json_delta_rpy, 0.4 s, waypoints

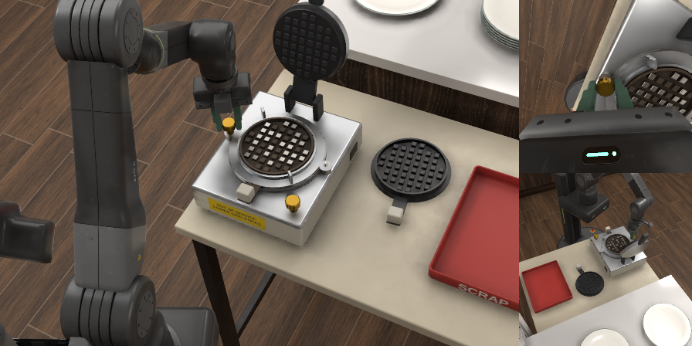R 550 -131 885, 0 1 -100, 10 -99 -1, 29. Base. Camera -493 -367 2047, 61 11 -78, 6 -99 -9

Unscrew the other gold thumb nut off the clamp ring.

{"arm": {"position": {"x": 0.1, "y": -0.9, "z": 0.7}, "rotation": {"roll": -0.3, "pitch": -0.3, "yaw": 40.4}, "grip": 0.00}, "base": {"forward": -1.0, "left": -0.6, "turn_left": -0.1}}
